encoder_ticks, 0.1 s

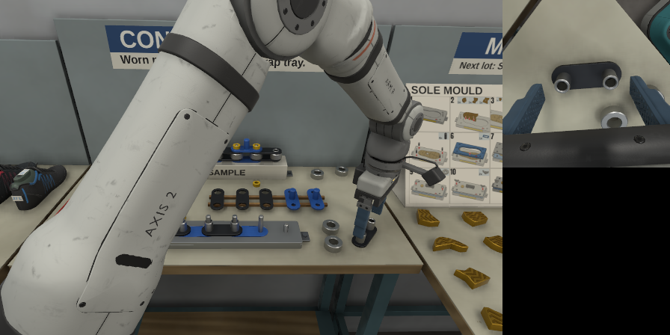R joints 49 33 92 0 54 -100, 434 -436 46, 0 0 -100, -77 64 0, 89. Torso joints 422. Camera -73 -183 457, 87 -1 -50, 0 -100 2
2609,2428,3100,2048,2662,911,89,422

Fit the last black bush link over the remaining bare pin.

2608,2440,3106,2048,2644,913,89,422
